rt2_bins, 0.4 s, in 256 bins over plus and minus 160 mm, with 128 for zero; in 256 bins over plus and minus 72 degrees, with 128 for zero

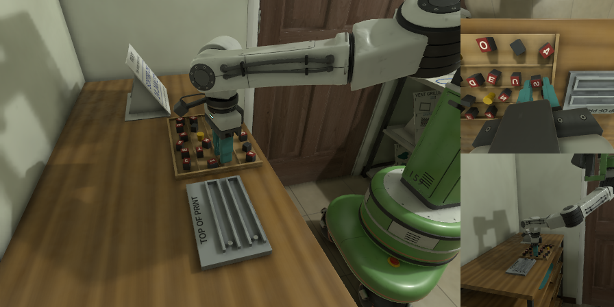R 785 118 32, 0 0 -100, -26 97 0, 24. Base. Camera 863 634 412, -15 -79 -59, -98 18 0

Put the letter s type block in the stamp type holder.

0 128 127 128 128 128 128 255 128 128 128
